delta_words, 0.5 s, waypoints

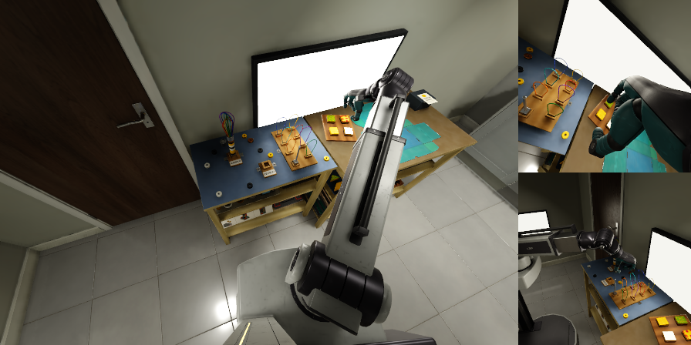R 371 548 656, -2 100 -1, -20 0 98, 30, tips 15 14 110, 15 81 109, 6 36 87, -8 32 78, -19 32 71. Base. Camera 892, 0 84 55, 100 0 0

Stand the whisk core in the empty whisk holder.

R left 95 down 94 near 6 ccw 7 tipleft 1 close 18t502512495i502487497m500500500r500500500l501500500 B500500500
